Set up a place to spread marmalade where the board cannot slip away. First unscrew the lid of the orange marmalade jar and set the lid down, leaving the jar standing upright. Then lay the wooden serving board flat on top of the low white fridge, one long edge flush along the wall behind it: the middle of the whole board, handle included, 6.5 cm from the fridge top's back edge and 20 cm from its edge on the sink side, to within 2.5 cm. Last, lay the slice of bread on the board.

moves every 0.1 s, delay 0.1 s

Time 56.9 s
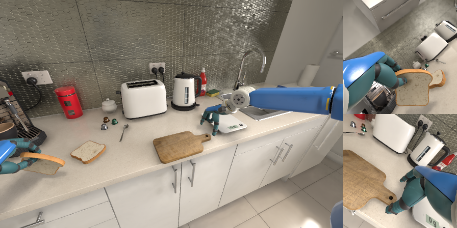C530 R544600386481598492462500593053t515500624i515592627m506544574e608532301 L398580326498571571502571429007t515465624i521444625m504442625e369584199

R495518492500501500500t500507500i500494499
R497516495i500499500
R499514497t500503500i500499500m500500498
R499512498i500499500m501500500
R500510499i500497500m500500499
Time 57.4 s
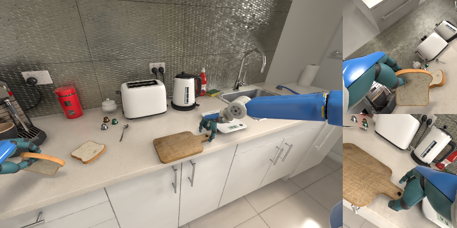C530 R542609384481598492463500593041t515510624i515588626m506544573e608533302 L398580326498571571502571429007t515465624i521444625m504442625e369584199

R500507499m500500499
R501503499t500501500i500499500m500500501
Ri500499500m500500499
Rt500499500m500500502
Rt500498500m500500501
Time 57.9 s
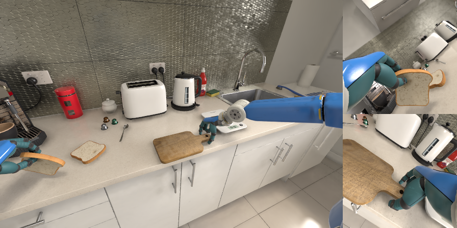C530 R542611384481598492463500593038t515511624i515585626m506544573e607534303 L398580326498571571502571429007t515465624i521444625m504442625e369584199

hold
Rt500504500i500496500
hold
Ri500496500
Rt500504500i500495500
Rt500504500i500495500
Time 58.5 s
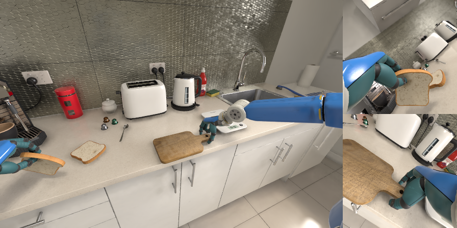C530 R542611384481598492463500593034t515514624i515581626m506543574e607534303 L398580326498571571502571429007t515465624i521444625m504442625e369584199

Ri500495500
Rt500503500i500495500
Rt500504500i500494500
R500499499i500494500
Rt500504500i500494500
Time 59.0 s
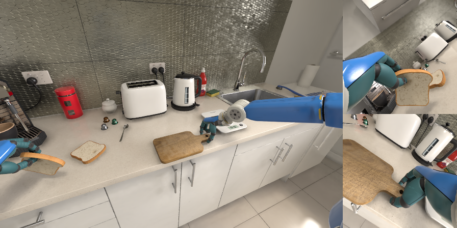C530 R542611384481598492463500593025t515519624i515574626m506543574e607534303 L398580326498571571502571429007t515465624i521444625m504442625e369584199

Rt500504500i500494500
Ri500493499
Rt500504500i500495499
Rt500504500i500498499
Rt500508499i501490498
Rt502526492i504472490m500500497
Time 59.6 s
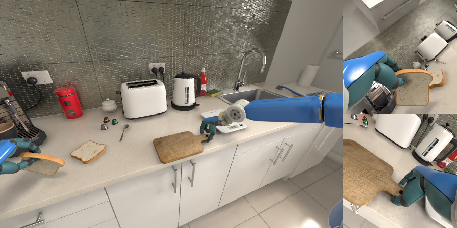C530 R542611384481598492463500593019t515523624i515570626m507543574e607534303 L398580326498571571502571429007t515465624i521444625m504442625e369584199

Rt505541482i508457479
Rt505545478i509457476m500500497
Rt506545477i509458476m500500497
Ri509458476m500500497
Rm500500497
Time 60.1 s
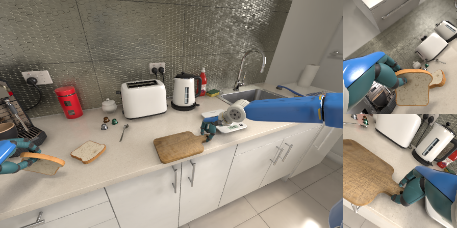C530 R542612384481598492463500593011t516527624i515564624m507543571e607534303 L398580326498571571502571429007t515465624i521444625m504442625e369584199

Ri509457475m500500497
hold
Rm500500497
hold
Rm500500497
hold
R500498499
R500493499m500501499 L500497499
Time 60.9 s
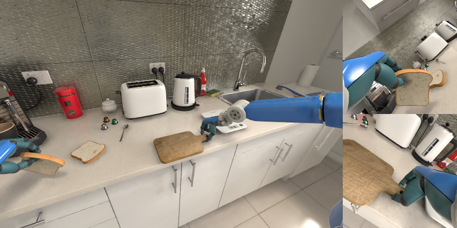C530 R542612384481598492463500593011t516528624i515565625m507544564e607534303 L398580326498571571502571429007t515465624i521444625m504442625e369584199

R499487499 L500494500
R498479499 L500491501
R497474498 L501489501
R496470497 L501489501500499500500
R495466496 L500488501
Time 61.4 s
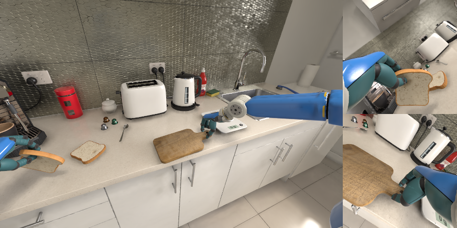C530 R541605384481598492463500593011t516528623i515565625m507545563e608533302 L398577326498571571502571429007t515465624i521444625m504442625e368582200

R492463495 L500489501
R490460494e499490496 L500488501
R486459492 L501489501500499500500
R484458492 L500488501
R480458490 L500488501
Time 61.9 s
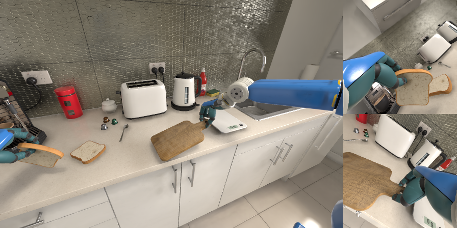C530 R537588382482598493463500593011t514528623i515565625m507545563e608529299 L398572328497571570503571429007t515465624i521444625m504442625e367579203

R477457489 L500488501500499500500
R473458487 L500489501
R470460486 L501489501
R467461484499499502500e486485507 L500489501
R468461484 L500489501500499500500
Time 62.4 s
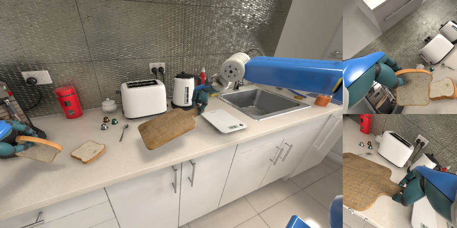C530 R525569377482598493463500593011t514528623i515565625m507545563e605524301 L398567329496571570504570429007t515465624i521444625m504442625e366576206

R478456484 L500488501
R490451484 L501488501
R498448485 L502488501
R499448486 L502488500501499500500
R493449488499501501500e487483500 L501488501
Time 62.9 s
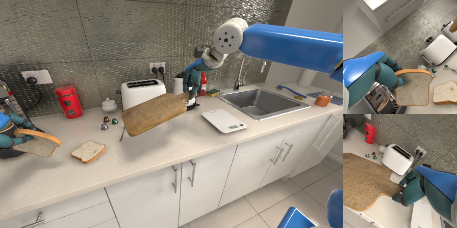C530 R516548370482598493463500593011t514528623i515565625m507545563e600517302 L398563330496571570505570429007t515465624i521444625m504442625e365574209

R484450489500501500500 L501488502
R475453491501502498500 L500489502500499500500
R469457492501502498500 L500489501
R472465493501501498500 L500491500
R479473494 L500492500
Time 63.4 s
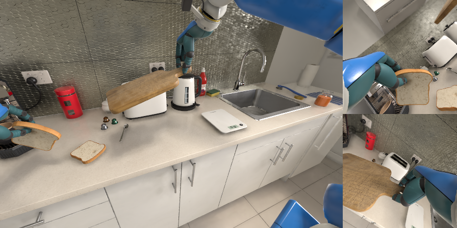C530 R507525366485599494465500594011t514529623i515565625m507545563e589507304 L399557332495571570506571429007t515465624i521444625m504442625e364571213

R490483496500501501500
R498492498
hold
R502498499
hold
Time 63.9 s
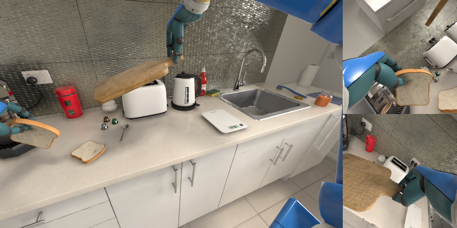C530 R501518365487599495466500594011t514529623i515565625m507545563e583503305 L399556332495571570506571429006t515465624i521444625m504442625e365570213

hold
hold
R502497498t509543477 L502498498
hold
hold
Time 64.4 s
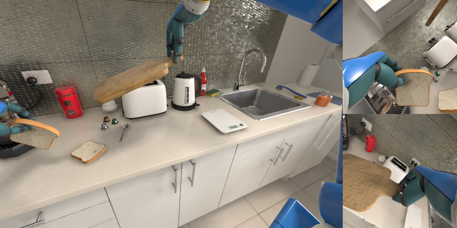C530 R501518365487599495466500594011t514529623i515565625m507545563e583503305 L399556332495571570506571429006t515465624i521444625m504442625e365570213

hold
hold
hold
hold
hold
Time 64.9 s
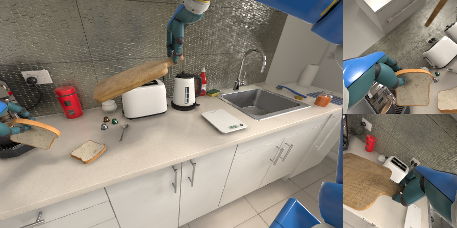C530 R501518365487599495466500594011t515529623i515565625m507545563e583503305 L399556332495571570506571429006t515465624i521444625m504442625e364571213

hold
R501497498
B500498500
B501494500
B502488500
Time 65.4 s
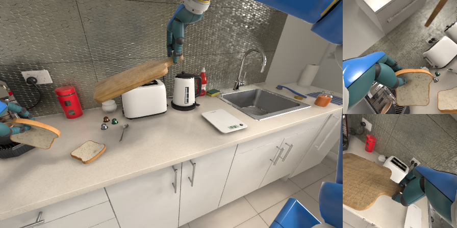C530 R501518365487599495466500594011t515529623i515565625m507545563e584503305 L399556332495571570506571429006t515465624i521444625m504442625e365571213

B503482500
L505497500 B503476500
B504471500
B505466501
B505461501
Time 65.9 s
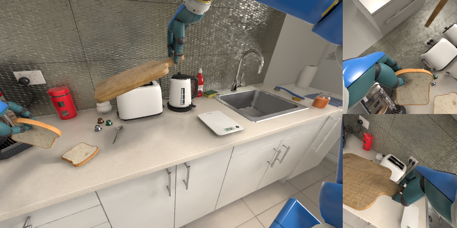C530 R502518365487599495466500594011t515529623i515565625m507545563e585504306 L399556332495571570506571429006t515465624i521444625m504442625e366570214

B506456500
B507452500
B507448501
B507443501
B508440500
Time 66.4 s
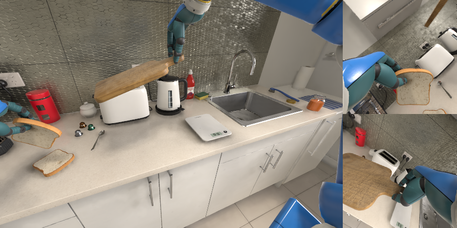C530 R502518365487599495466500594011t515529623i515565625m507545563e585504306 L399556332495571570506571429006t515465624i521444625m504442625e366570214

B509436500
B509433501
B510430501
B510429500
R503497499 B510428500
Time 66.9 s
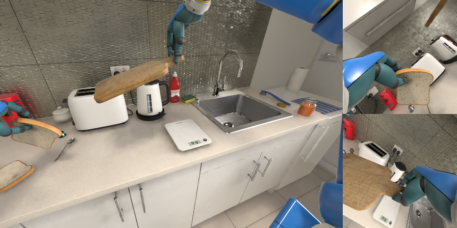C530 R502518365487599495466500594011t515529623i515565625m507545563e584504306 L399556332495571570506571429006t515465624i521444625m504442625e365570214

Ri509457475 B510425501
B511425501
B511424501
B510425500
B510425500
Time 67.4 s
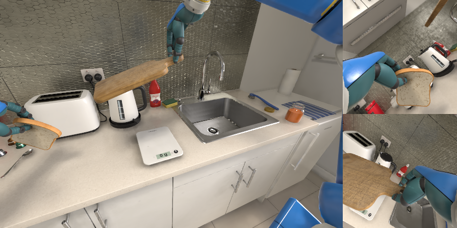C530 R502518365487599495466500594011t515529623i515565625m507545563e583503305 L399556332495571570506571429006t515465624i521444625m504442625e365570213

B510425501
B510427501
B510429501
B510431500
B509433500
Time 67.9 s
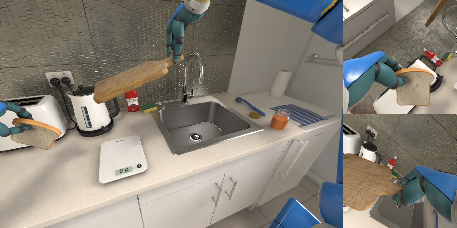C530 R501518365487599495466500594011t515529623i515565625m507545563e583503305 L399556332495571570506571429006t515465624i521444625m504442625e364570213

B509436501
B508439501
L500498498 B508443500
B507446500
B507451501
